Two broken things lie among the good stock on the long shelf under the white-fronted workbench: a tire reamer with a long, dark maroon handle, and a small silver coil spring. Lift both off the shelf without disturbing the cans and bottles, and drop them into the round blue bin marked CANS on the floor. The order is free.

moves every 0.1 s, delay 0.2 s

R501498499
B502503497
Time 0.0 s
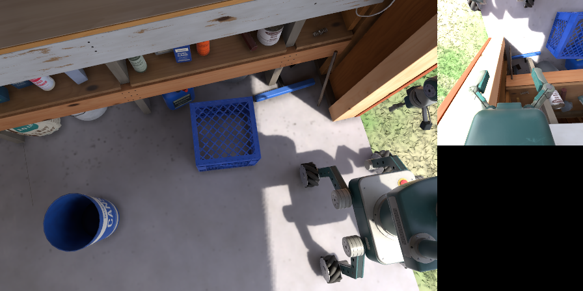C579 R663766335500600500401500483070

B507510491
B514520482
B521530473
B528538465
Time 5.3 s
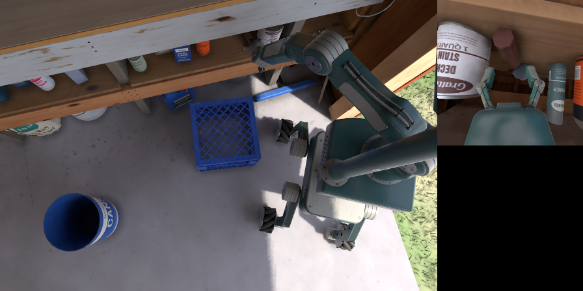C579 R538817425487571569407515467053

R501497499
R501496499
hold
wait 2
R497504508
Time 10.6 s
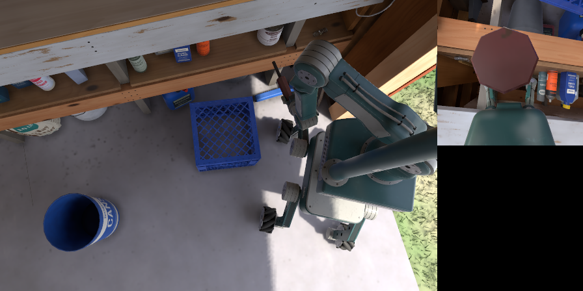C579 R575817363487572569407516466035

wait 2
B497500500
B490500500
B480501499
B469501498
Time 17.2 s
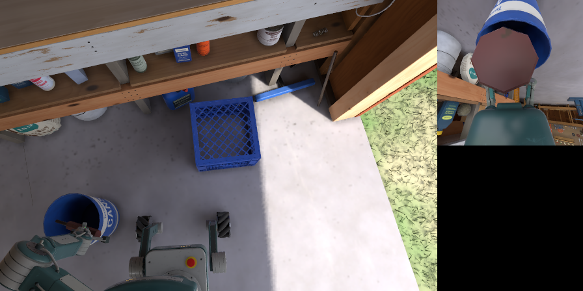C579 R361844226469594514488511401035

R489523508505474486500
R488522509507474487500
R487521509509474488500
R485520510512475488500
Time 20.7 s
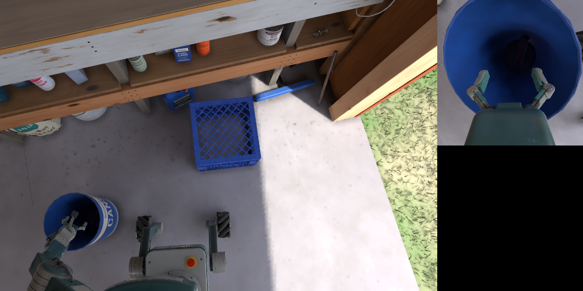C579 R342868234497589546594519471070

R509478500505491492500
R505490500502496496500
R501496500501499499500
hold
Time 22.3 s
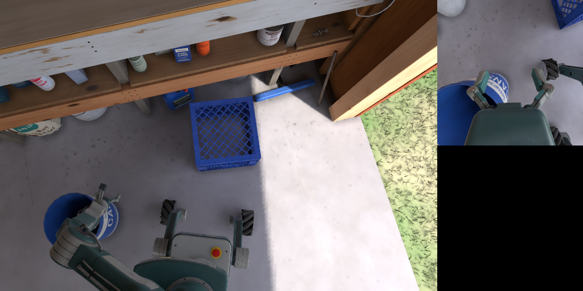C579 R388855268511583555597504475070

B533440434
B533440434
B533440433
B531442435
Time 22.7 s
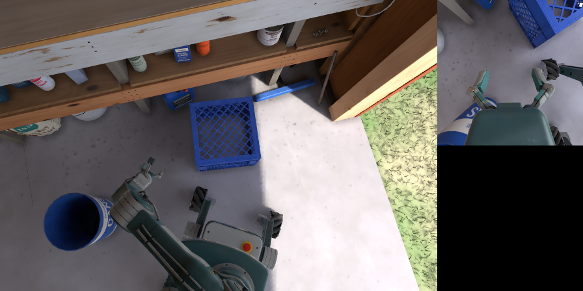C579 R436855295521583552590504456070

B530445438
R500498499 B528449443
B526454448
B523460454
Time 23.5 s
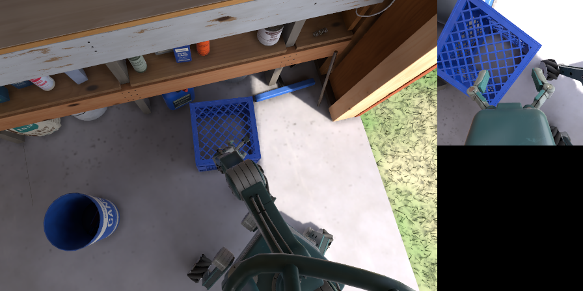C579 R529854316538583541570504428070

B504495494
B505500499
B512502500
B522502500
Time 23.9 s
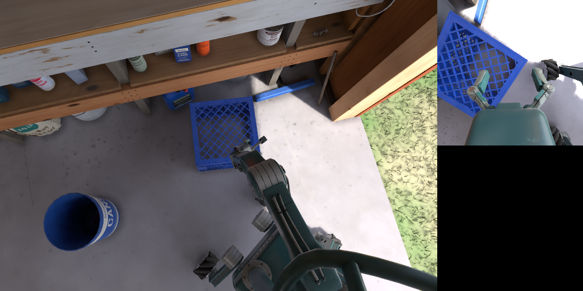C579 R544854317539583539566504425070

B532502500
B541502500
B549503500
B555503500
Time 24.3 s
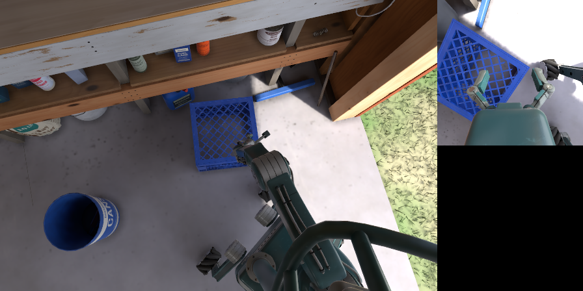C579 R548855324540583539566504425070

B559504500
B563505500
B566505500
B567505500
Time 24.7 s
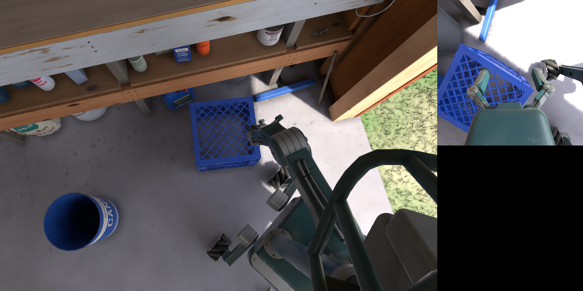C579 R563854343540583539566504425070

B566505500
B565505499
B562504499
B557504500
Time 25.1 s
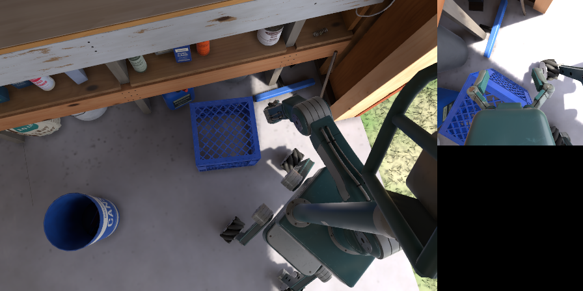C579 R581854366540583539566504425070

B551503500
B544503500
B537503500
B527502500
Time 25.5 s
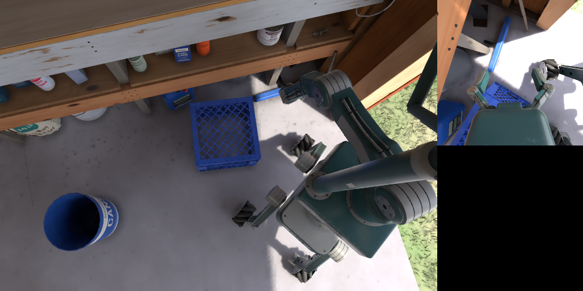C579 R597855386540583539566504425070

B518501500
B508500500
hold
hold
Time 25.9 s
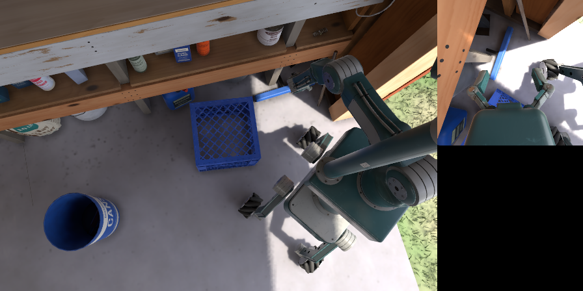C579 R605855397540583539566504425070

hold
hold
R504486510502497498500
R507473522504494495500
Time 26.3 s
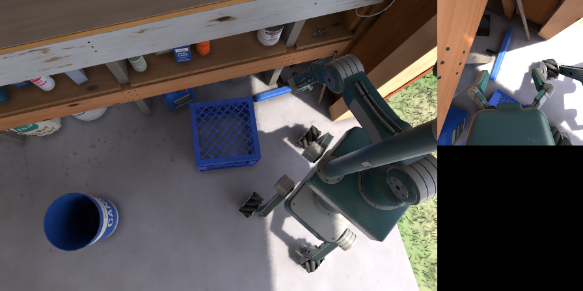C579 R605854397540583539566504425070

R510462531506492493500
R512457535507490493500
R513454537508489492500
R513455536508490492500
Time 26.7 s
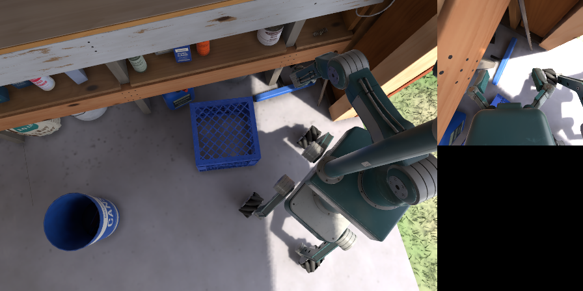C579 R608845405542578547572503431070

R511459532508491493500
R510465528507492494500
R508471522506493495500
R506476517505495496500
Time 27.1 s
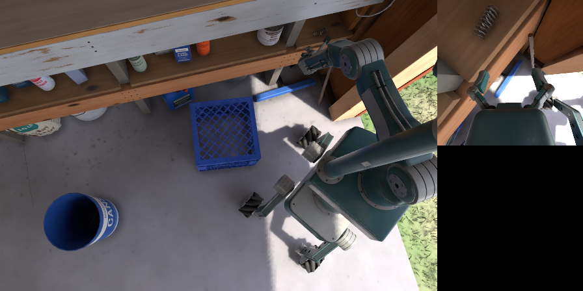C579 R614826421542567561582502443070

R503486509503497497500
R500494502501499499500
hold
hold
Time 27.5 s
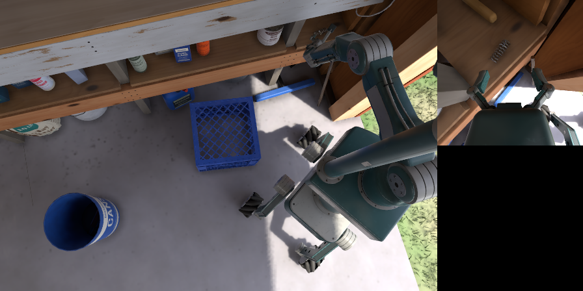C579 R616817429540560569586500449070

hold
hold
R501498499
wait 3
R501503509
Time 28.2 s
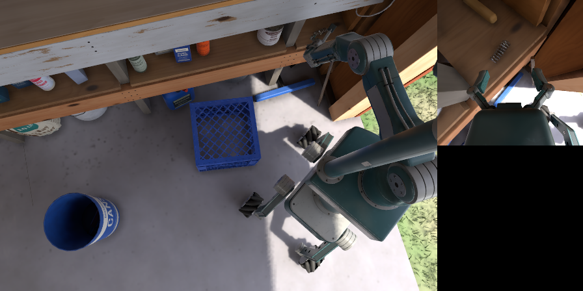C579 R616817429540560569586500449070

R501509519500501500500
R502513525
R503514527500501500500
R503515522
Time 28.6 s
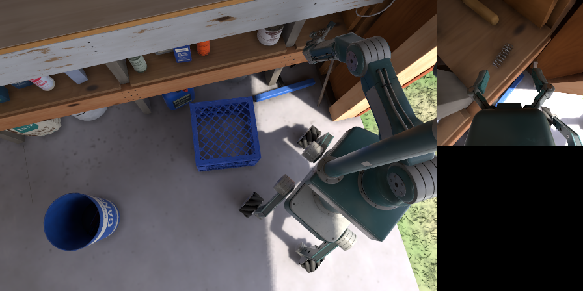C579 R617820435541560568586500449070

R503515516
R503513511501500500500
R504511507
R503509504
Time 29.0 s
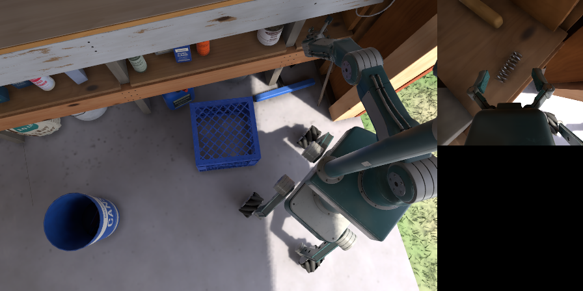C579 R618827444542561568585500448070

R502507502
hold
R501499499
hold
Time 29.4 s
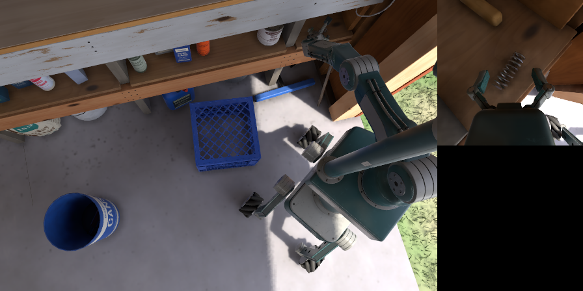C579 R619831446542560568585500448070

R500498499500500500460
R500498499500500500460
R500498499500500500460
R500498499500500500460
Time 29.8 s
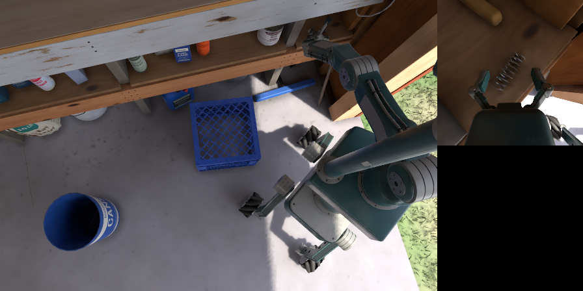C579 R619831446542560568585500448063

R500498498500500500461
hold
hold
hold
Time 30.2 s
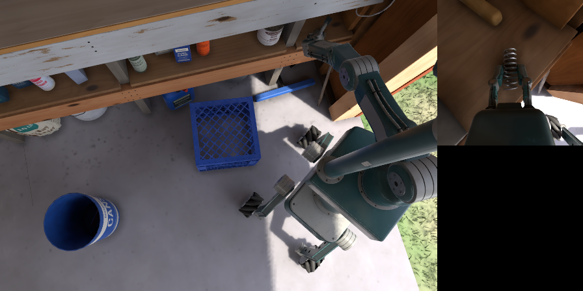C579 R619831446542560568585500448023

R500491497
R500483494
R499480489
R498482481
R496485472
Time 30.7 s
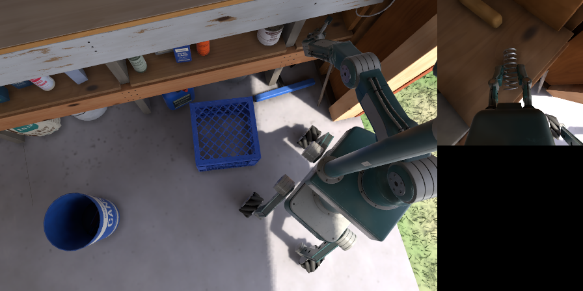C579 R619828445542560568585500448023

R495489464
R494492457
R494492453500501500500
R493491451
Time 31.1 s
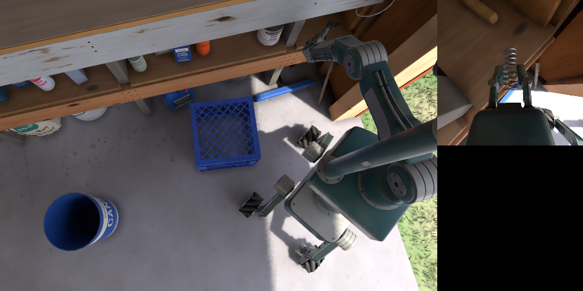C579 R617823434541560568585500448023

R493491452
R495492459
R496493469
R498496483
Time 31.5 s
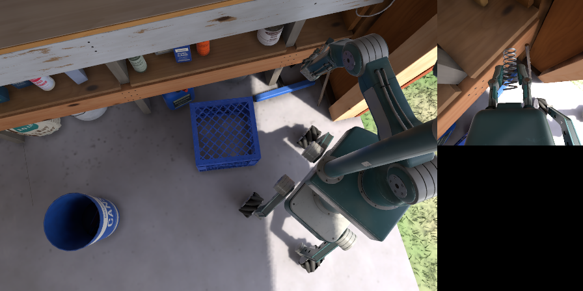C579 R614820413542560568585500448023

R500498494
hold
hold
B498500500
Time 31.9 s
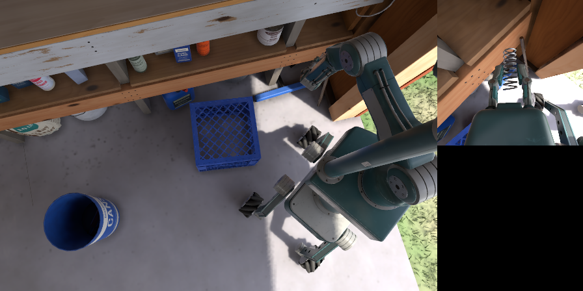C579 R613818405542560568585500447023

B491500501
B482500502
B472500502
B463500503
B455501504
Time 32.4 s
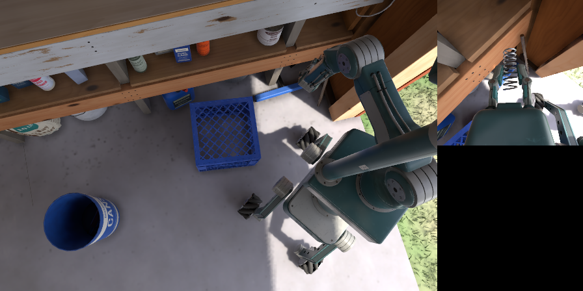C579 R610818402542560568585500448023

B448501504
B442500505
B438500506
B435500506
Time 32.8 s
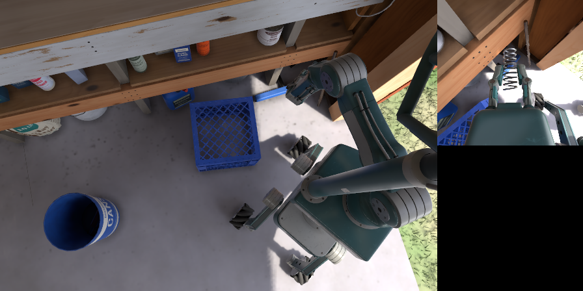C579 R595818388541560568586500449023

R500498499 B433500506
B432500506
B432501506
B435501506
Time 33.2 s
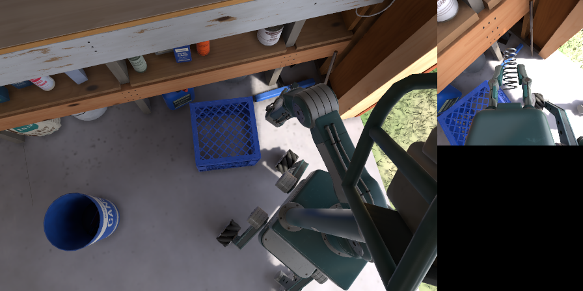C579 R574818366540560569587500450023

B440500506
B444500505
B449500504
B456500504
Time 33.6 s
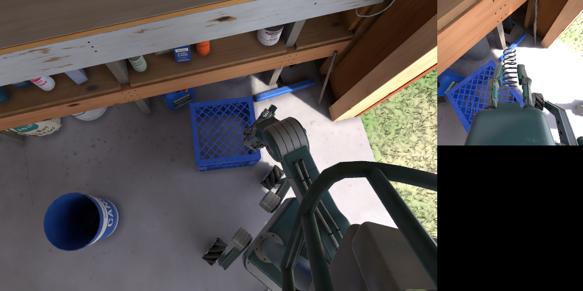C579 R553818343539560570588500452023

B465500504
B474501502
B483501501
B492500501
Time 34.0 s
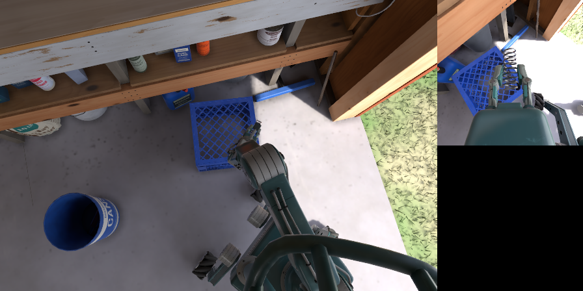C579 R539818327538560570588500453023

B497503504
B495509510
B490518518
B485526527
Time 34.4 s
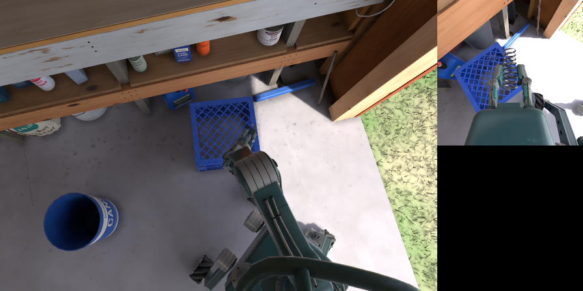C579 R535818324537560571588500453023

B480534535
B475540541
B472545547
B469548553
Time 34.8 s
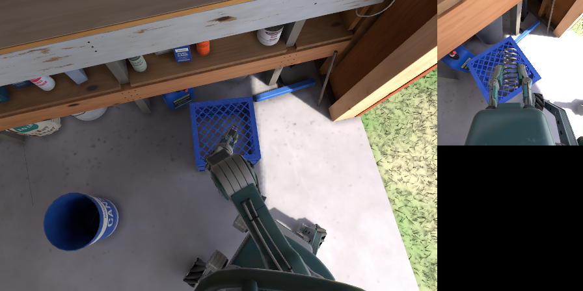C579 R512818322531560573592500461023

B466551557
B464554560
B463556561
B463557562
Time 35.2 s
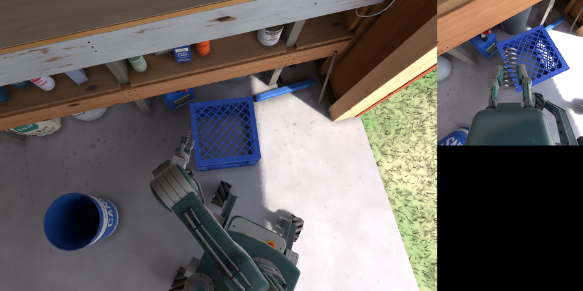C579 R465818314519560577597500476023

B464557562
B465555560
B467552556
B469548552
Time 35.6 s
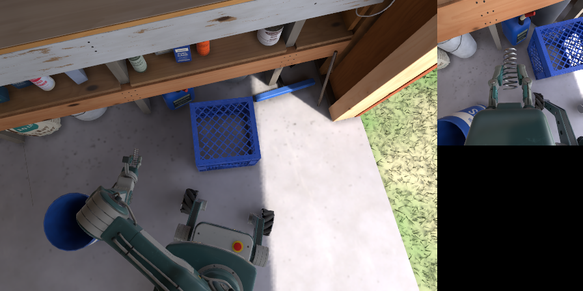C579 R412818295504560580600500494023

B472543548
B476538541
B480532534
B485525527
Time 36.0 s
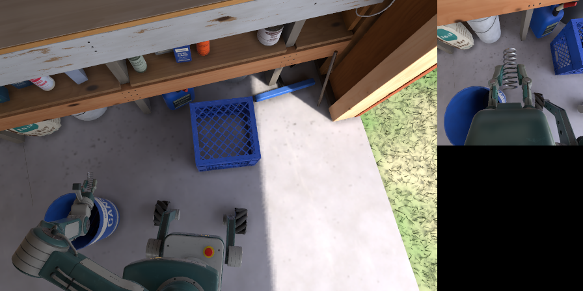C579 R370818270491560579599500511023

B490517519
B495509511
hold
hold
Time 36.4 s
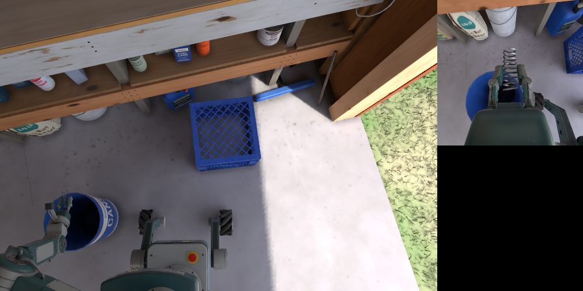C579 R350818254485560578598500519023

hold
hold
hold
hold
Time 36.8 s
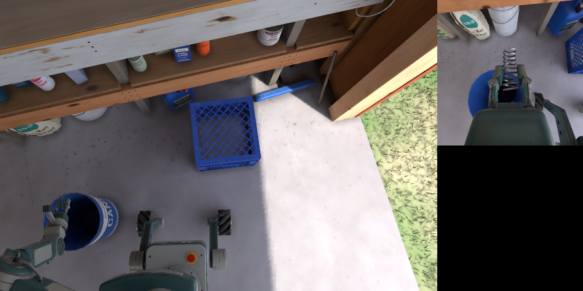C579 R349818253484560578598500520023

hold
hold
hold
R498512496497497499500
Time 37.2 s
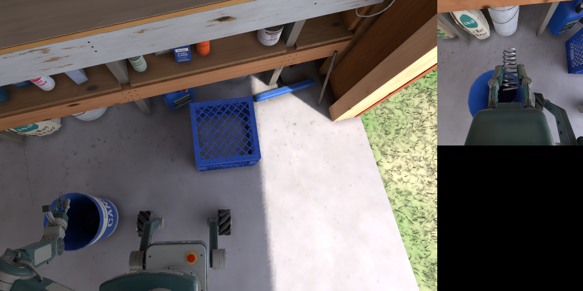C579 R349818253484560578598500520023

R494528491495495499500
R492540488493493499500
R490545485491491498500
R490548484490490498500
